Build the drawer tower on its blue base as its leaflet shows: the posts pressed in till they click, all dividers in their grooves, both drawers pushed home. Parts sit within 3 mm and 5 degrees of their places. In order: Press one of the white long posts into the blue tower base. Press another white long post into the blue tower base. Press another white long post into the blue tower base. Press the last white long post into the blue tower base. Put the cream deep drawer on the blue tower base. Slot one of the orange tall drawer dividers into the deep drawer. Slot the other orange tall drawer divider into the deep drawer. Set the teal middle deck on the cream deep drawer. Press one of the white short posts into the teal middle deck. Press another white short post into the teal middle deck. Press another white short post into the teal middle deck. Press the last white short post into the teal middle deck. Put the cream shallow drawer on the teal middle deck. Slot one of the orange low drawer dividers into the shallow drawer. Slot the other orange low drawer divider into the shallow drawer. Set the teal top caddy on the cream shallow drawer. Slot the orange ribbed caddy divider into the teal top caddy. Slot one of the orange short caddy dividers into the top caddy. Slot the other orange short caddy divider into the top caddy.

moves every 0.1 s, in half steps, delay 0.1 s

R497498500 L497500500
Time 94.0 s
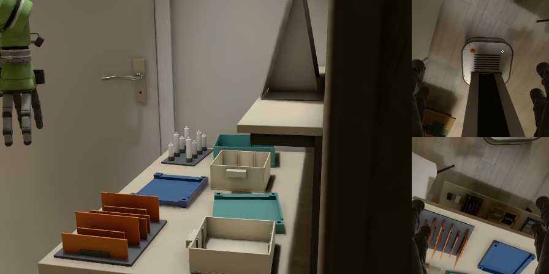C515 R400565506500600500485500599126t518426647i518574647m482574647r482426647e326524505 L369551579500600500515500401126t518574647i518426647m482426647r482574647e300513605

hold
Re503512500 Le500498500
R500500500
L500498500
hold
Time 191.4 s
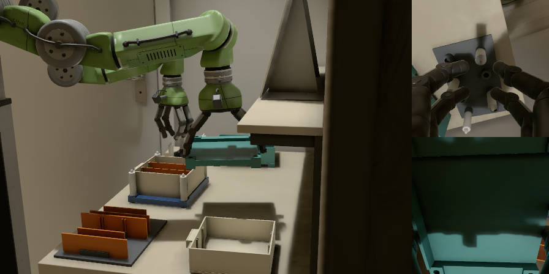C515 R508569505507600499401507508126t518418642i518583641m482583641r482417641e427516501 L475594611500600500418500557027t519522646i518479646m482479646r482521646e400541595

R456418547500508503500
R441446563500510503500m500477508r500516506
R432472574500512503500
R429498580500512503500
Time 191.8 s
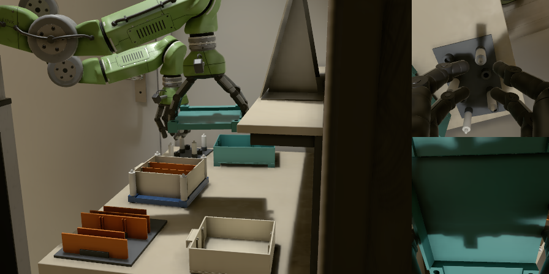C515 R495559518507600499401507516126t518418641i518583641m482583641r482417640e419516505 L474594612500600500418500557027t519522646i518479646m482479646r482521646e400541595

R429516580500512503500
R432530577500512503500e449510519 Le503502500
R434542573501512501500e450512516
R437554568501512501500
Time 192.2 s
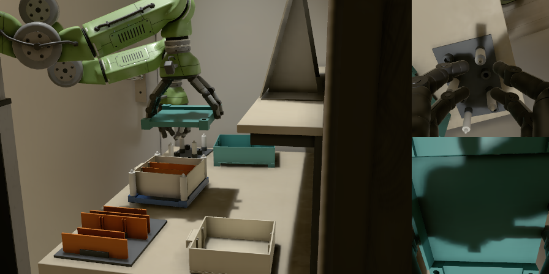C515 R483565533506600498403506523126t518418641i518583641m482583641r482417640e408519510 L475594612500600500418500557027t519522646i518479646m482479646r482521646e400541595

R445566558500510500500
R464578538
R482586516
R494572503t500512504m500476508
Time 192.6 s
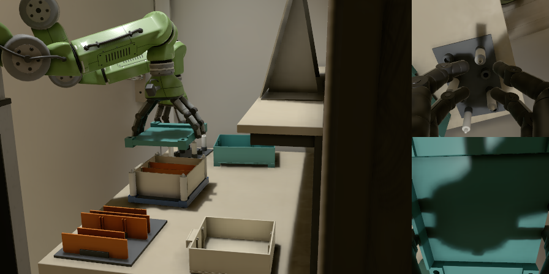C515 R475584542505600497404506528126t518418641i518583641m482583641r482417640e402527511 L475594612500600500418500557027t519522646i518479646m482479646r482521646e400541595

R499550499
R500524497
hold
hold
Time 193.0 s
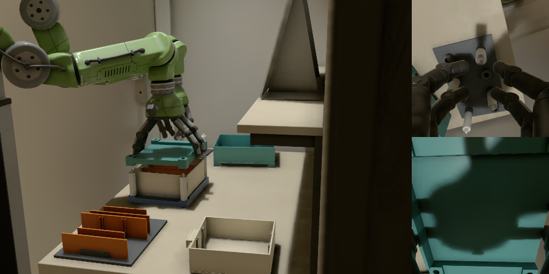C515 R475589541506600498404506528126t518418641i518582641m482582641r482417640e402529511 L475594612500600500418500557027t519522646i518479646m482479646r482521646e400541595

hold
R499504499501504501500
R500512497
R500512497500504503500
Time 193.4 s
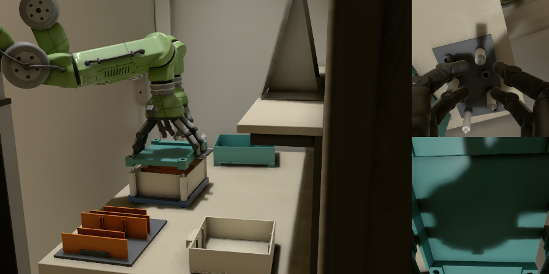C515 R475590541505600498405505529126t518418641i518582641m482582641r482417640e402529511 L475594612500600500418500557027t519522646i518479646m482479646r482521646e400541595

R499508499
R496506498500500500500
R496506498
R497506500
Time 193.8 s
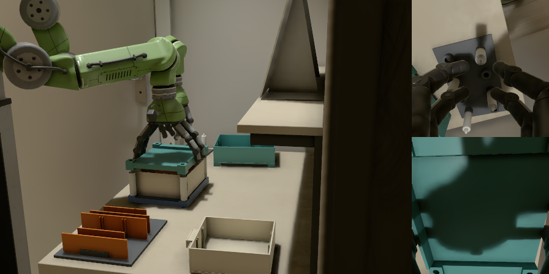C515 R475592541504600498405504530126t518418641i518582641m482582641r482417640e402530511 L475594612500600500418500557027t519522646i518479646m482479646r482521646e400541595

R497506500
R497506500
R499506499
hold
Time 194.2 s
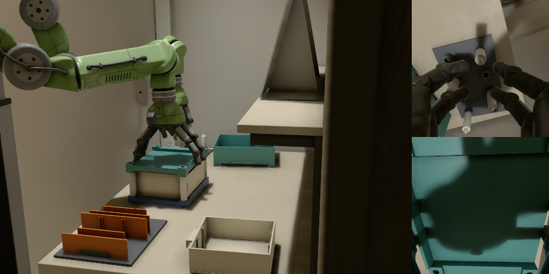C515 R475594541504600498405505530126t518417641i518582642m482582641r482416640e403530511 L475594612500600500418500557027t519522646i518479646m482479646r482521646e400541595

R497500497i500480507r500518507
hold
hold
R497502500t500509505i500486506m500483507r500514506 L499514499
Rt500503501i500495502m500494502r500504502 L499530499t500498500i500502500m500502500r500498500
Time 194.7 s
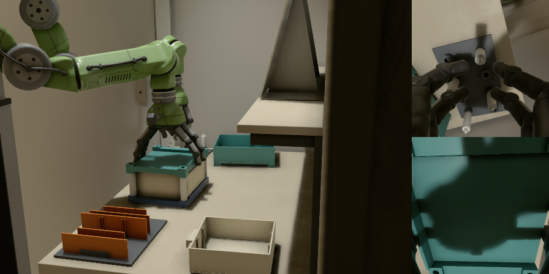C515 R475594541504600498405505530126t518417641i518582641m482582641r482416640e402530511 L475595612500600500418500557027t519522646i518479646m482479646r482521646e400541595

Rt500500499i500501500m500501500r500499500 L496538498t500496500i500504500m500504500r500496500
Rt500499499i500501499m500501499r500499499 L497534500t500496500i500504500m500504500r500496500
Rt500499499i500502499m500502499r500499499 L499526499t500496500i500504500m500505500r500496500
R497498497t500498498i500502498m500502498r500499498 L499514499t500496500i500504500m500504500r500496500
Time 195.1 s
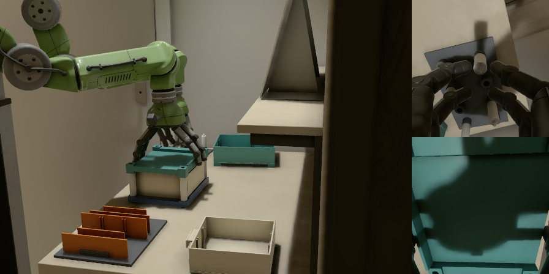C515 R475594541504600498405504530126t518415639i518585640m482585640r482413638e402530511 L475603611500600500418500557017t519517646i518483646m482484646r482517646e399542595

R497492497t500497498i500503498m500503498r500498498 L497506500t500496500i500504500m500504500r500496500
R499484499i500502498m500502498 L497500500t500496500i500504500m500505500r500496500
R497472500t500498499i500503497m500502498 Lt500501500i500499500r500496500
R497464497t500500501i500498502m500499501r500499500 Lt500501500i500499500m500505500r500496500
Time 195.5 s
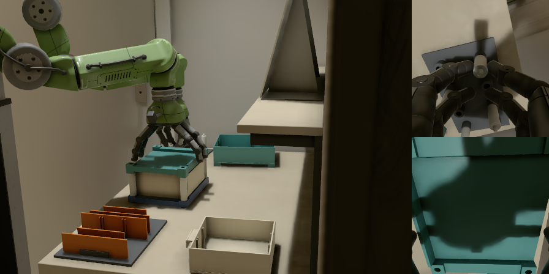C515 R475591541504600498405505530126t518412637i518587638m482587638r482412637e402529511 L475604612500600500418500557014t519515647i518485647m482488646r482512646e399542595

R498460477500496500500t500506505i500492506m500493505r500504504 Lm500505500r500496500
R500458452500490500500t500510508i500490507m500491507r500508507 Lm500505500r500495500
R500458428500486503500t500511507i500488507m500490507r500510507 Lm500505500r500495500
R499458412500484503500t500511505i500487504m500489505r500512507 Lr500495500
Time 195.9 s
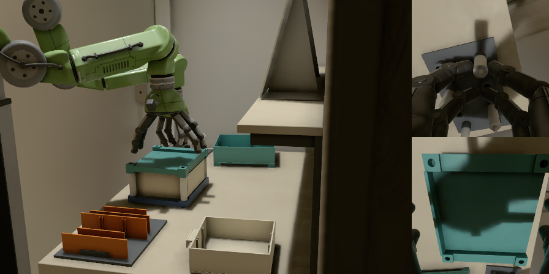C515 R475583532504600499403504524126t518421644i518578644m482579644r482418642e401528507 L475604612500600500418500557015t519515647i518484647m482493647r482508647e399542594

R498460405500482503500t500509502i500488502m500487502r500513504 Lt500490496i500515494m500514493r500487493
R498462402500482503500t500507501i500489501m500488501r500512503 Lt500498500i500503500m500503499r500497499
R500464401499482501500i500489500m500489500r500510501 Lt500497499i500505498m500507497r500493497
R500464401499480501500t500503500i500488500m500488500r500511500 Lt500486494i500519491m500521489r500478489
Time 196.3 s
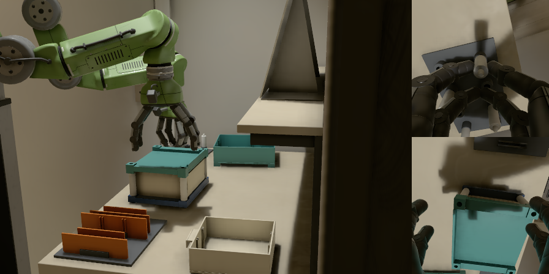C515 R476575512503600500401503511115t518431647i518563647m482564647r482433647e398525502 L474604612500600500418500557013t519514647i518485647m482494647r482507647e399542594

R500464401498480504500t500505500i500489500m500488500r500512500 Lt500476487i500533481m500534477r500466477
R500466401498482504500t500510500i500488500m500488500r500512500 Lt500474485i500536478m500538472r500463473
R500468401499482501500t500511500i500488500m500488500r500512500 Lr500463473
R500470401499480501500t500510500i500488500m500488500r500512500 Lm500537473
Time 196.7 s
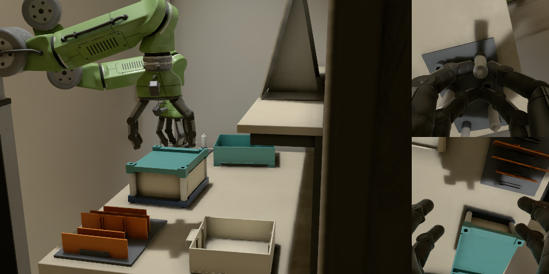C515 R476567489502600500400502495087t518443647i518546647m482547646r482450647e399520497 L475604612500600500418500557009t519512645i518487645m482496646r482505646e399542595

R498472405500482503500t500509500i500488500m500488500r500512500
R499476412499484501500t500509500i500488500m500488500r500512500 Lt500476487
R499486433499486501500t500509500i500488500m500488500r500512500
R498494456499490501500t500510500i500488500m500488500r500512500
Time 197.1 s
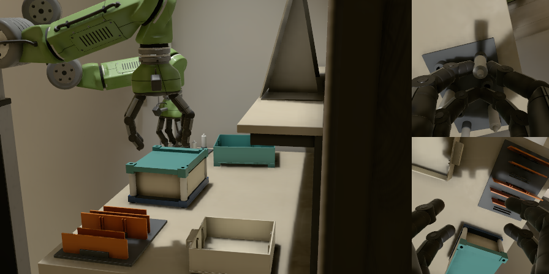C515 R476563473500600501401500485064t518453647i518534647m482534647r482462647e403516492 L474604611500600500418500557009t519512645i518487645m482496646r482505646e399542595

R498498477t500510500i500488500m500488500r500512500
Rt500511500i500487500m500488500r500512500
Rt500512500i500489500m500488500r500512500
Rt500512500i500494500m500495500r500511500
